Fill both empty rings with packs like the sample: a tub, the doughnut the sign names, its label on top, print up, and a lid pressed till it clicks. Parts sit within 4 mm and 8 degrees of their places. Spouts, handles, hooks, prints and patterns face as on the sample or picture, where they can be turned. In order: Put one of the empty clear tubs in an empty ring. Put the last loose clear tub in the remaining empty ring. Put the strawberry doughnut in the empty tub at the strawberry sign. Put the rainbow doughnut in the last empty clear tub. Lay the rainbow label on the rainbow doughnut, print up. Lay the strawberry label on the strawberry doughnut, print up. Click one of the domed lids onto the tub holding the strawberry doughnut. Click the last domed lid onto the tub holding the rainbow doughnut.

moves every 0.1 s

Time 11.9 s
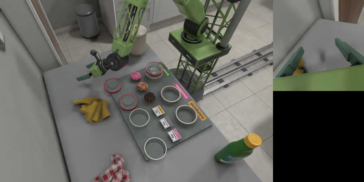C555 R424685414416552514526516595104e524555449

hold
R499500501
R498500503 B500500502
R497500505500501500500 B500500504
R496500507 B500500505
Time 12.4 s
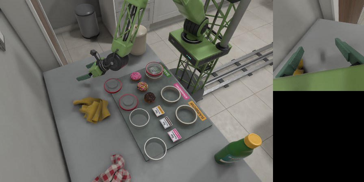C555 R424685414416552514526516595104e524555449

R494500510500502500500 B500500507
R492500513 B500500509
R491500514500502500500 B500500510
R490500517500503500500 B500500512
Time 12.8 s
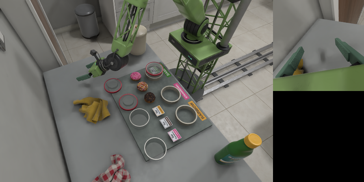C555 R424685414416552514526516595104e523555449

R489500519500503500500 B500500514
R488500521500503500500 B500500515
R486499523500503500500 B500500516
R486500524500503500500 B500500517
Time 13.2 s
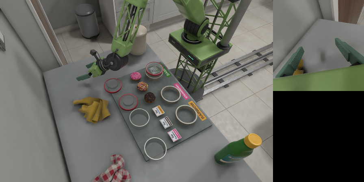C555 R424685414416552514526517595104e524555449

R485500527500504500500 B500500519
R483500528500504500500 B500500520
R483500529500504500500 B500500521
R482500530500505500500 B500500522
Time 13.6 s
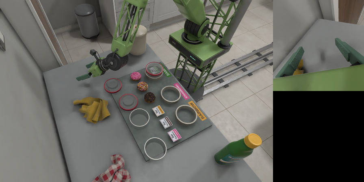C555 R424685415416552513525517595104e524555448

R482500532500505500500 B500500522
R481500533500505500500 B500500523
R481499534500505500500 B500500524
R481500533500505500500 B500500524
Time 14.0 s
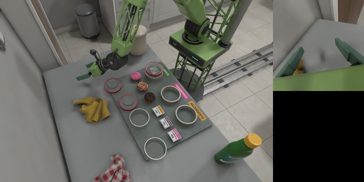C555 R424685415416552514526517595104e524555448

R480500534500505500500 B500500524
R479500535501505500500 B500500524
R480500534501505500500 B500500525
R481500534500505500500 B500500525
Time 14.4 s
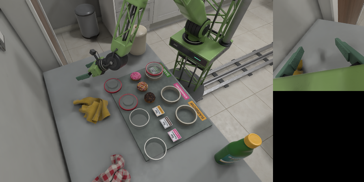C555 R423685415416552514526516595104e524555448

R481500534500505501500 B500500524
R481500533500505501500 B500500524
R481500532500505500500 B500500523
R481499532500505500500 B500500523
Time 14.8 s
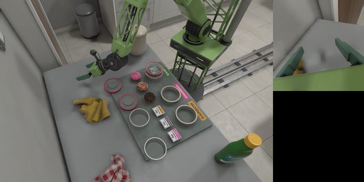C555 R423685415416552514526516595104e524555447

R482500531500504500500 B500500522
R483501530500504500500 B500500521
R484500529500504500500 B500500520
R484499527500504500500 B500500519
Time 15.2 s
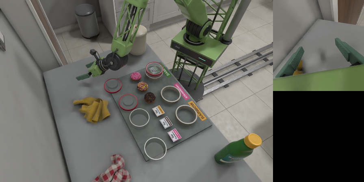C555 R423685415416552514526516595104e524555447

R485500524500504500500 B500500518
R486500523500503500500 B500500517
R488500521500503500500 B500500516
R489499520500503500500 B500500514
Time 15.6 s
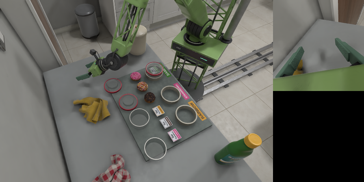C555 R423685415416552514526517595104e525555447

R490500517500503500500 B500500512
R491500515 B500500511
R493500512500502500500 B500500510
R494500510 B500500508
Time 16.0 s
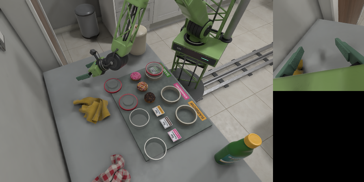C555 R424685415416552514526517595104e525555447

R495500508500501500500 B500500506
R496500507500501500500 B500500504
R498500503
hold
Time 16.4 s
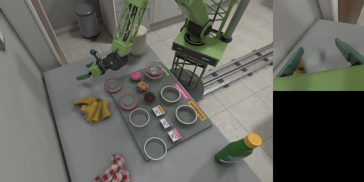C555 R423685415416552514526517595104e525555447

R500500500
hold
hold
R502494498500499499500
R507489495500498498500
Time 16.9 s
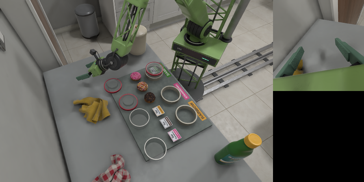C555 R424684415416553514526516595104e526555448

R519486488502496494500
R530488480504493489500
R536490476504489487500
R538494475503487486500
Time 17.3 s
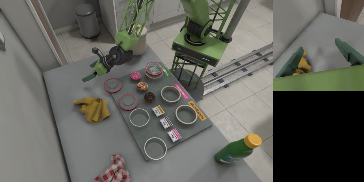C555 R435679407423563508517509598104e535547450

R537498474503486487500
R537498474503485489500
R536499474503484490500
R535499475503483491500
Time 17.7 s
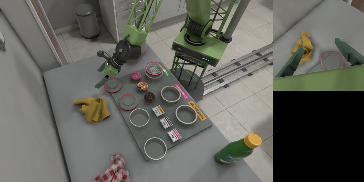C555 R451678396434575495496503600104e544542452

R534498476502482492500
R534498477501481493500
R532498477501481494500
R532498477501481496500
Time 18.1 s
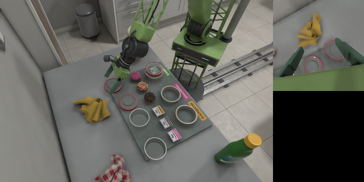C555 R465677386445581481469502595104e551538454

R531498478501481497500
R530498480501481498500
R528497480500481499500
R528497480500481499500
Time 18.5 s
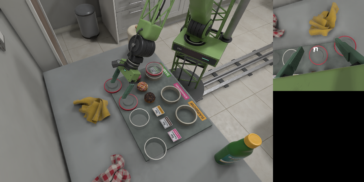C555 R478676376454583467444502583104e556536455

R528497481500481500500
R527498481500481501500
R526498482500481502500
R526498481500481502500
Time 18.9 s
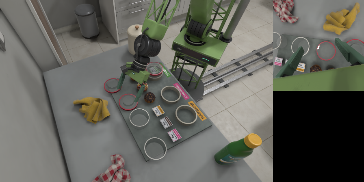C555 R490674368464582456423500563104e560534455

R528498479498481502500
R529499477497481502500
R530501474495482502500
R529504472494484501500
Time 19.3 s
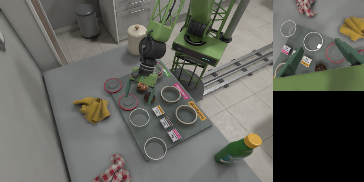C555 R503674358475579444408499540104e562534453

R520507477496489501500
R510508485498494500500
R504505492
hold
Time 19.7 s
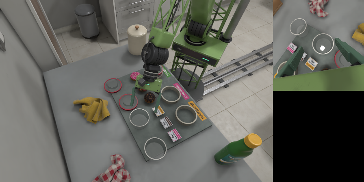C555 R508676351481577439404500529104e561537448

hold
hold
hold
hold
R498505505
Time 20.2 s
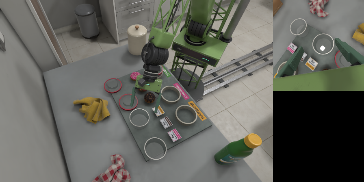C555 R508677351481577439404500529104e561537448

R496510511
R495512513
R496512511
R496514502
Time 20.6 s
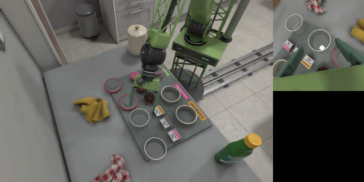C555 R506682356481577439404500529104e558538448

R495516493
R496517487
R496516487
R497514488
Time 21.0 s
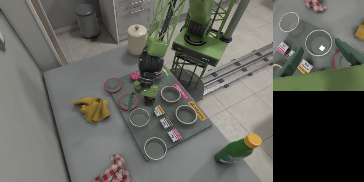C555 R504689350481577439404500529104e554543441

R497512490
R498510492
R498508493
R498506494
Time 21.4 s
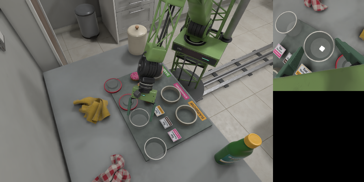C555 R504693347481577439404500529104e552547437

R499505496
R499504497
hold
hold
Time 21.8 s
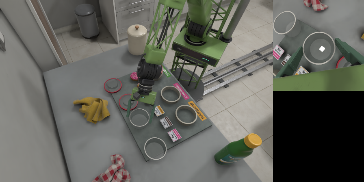C555 R503694346481577439404500529104e551548435

R500500500499500500487
hold
R500500500500500500500
hold
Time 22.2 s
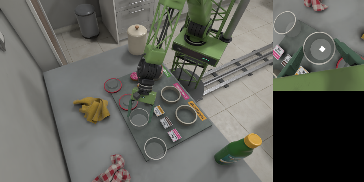C555 R503694346481577438404500529095e551548435

hold
hold
hold
R501495500500499500500
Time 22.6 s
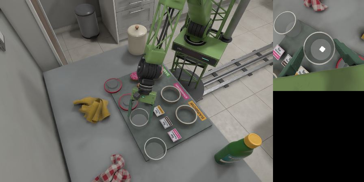C555 R503694346481577438404500529093e551548435

R503489500
R512482502500497500500
R523480503500494500500
R535481504500492500500
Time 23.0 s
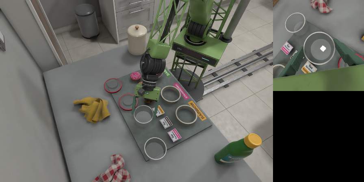C555 R510686347485576437403500523093e555543440

R543487505500491500500
R549493506500491500500
R551497506500491500500
R551499506500491500500
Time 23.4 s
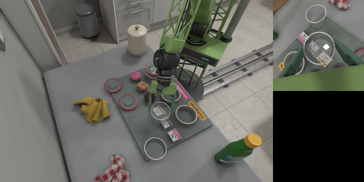C555 R531683349493576436401500510093e566538443

R551500507500490499500
R552500507500490499500
R550501507500491500500
R546502506500492500500
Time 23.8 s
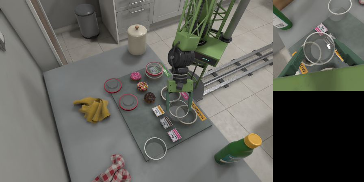C555 R553684352502576435400500496093e575535444

R539504505500492499500
R526506503
R514507502500497500500
R506504501
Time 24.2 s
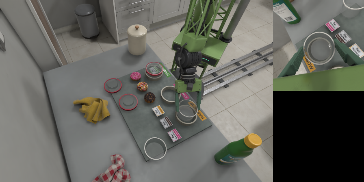C555 R563686353506576436401500490093e579534443

hold
hold
hold
R503502500
R505504499501500499500
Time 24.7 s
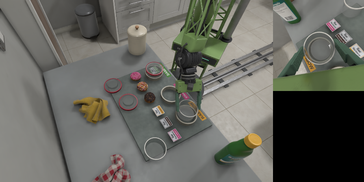C555 R564686353507576436401500489093e579535442

R504509499
R501512500500500500500
R500513500
R500512500
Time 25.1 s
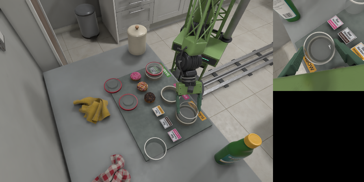C555 R565691353507577436401500489093e578537438

R499510500
R500508500
R500504500
R500502500500500500511
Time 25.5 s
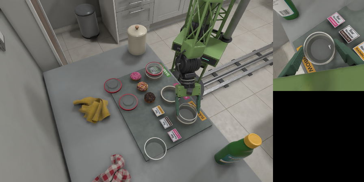C555 R565694353507577436401500489093e577539435

hold
hold
hold
hold
hold
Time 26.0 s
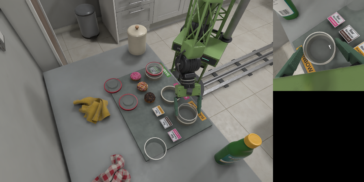C555 R565694353507577436401500489104e577539435

R500494500
R498487499
R494478495
R488474490
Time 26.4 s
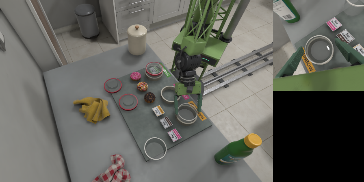C555 R563688352507577436401501489104e578537439

R480476483
R472483476
R465494470
R461500467
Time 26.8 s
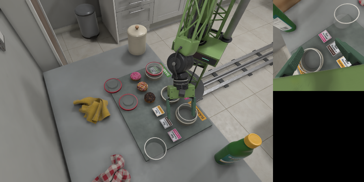C555 R550682341507577436401501489104e574537441

R459503465
R459506465
R460506466
R461506466
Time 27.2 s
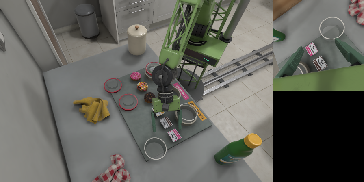C555 R532684326508577436401501489104e564545432

R464507467
R469508470
R479507479
R490505487
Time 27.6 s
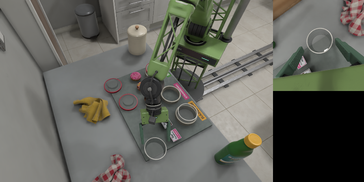C555 R521687315507577436401501489104e556554424

R497503494
hold
hold
hold
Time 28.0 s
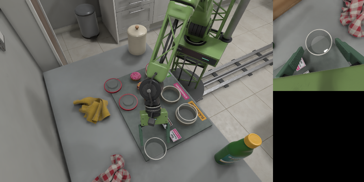C555 R520688314507577436401500489104e555555423

R501506494
R501512489
R501515488
R501511491
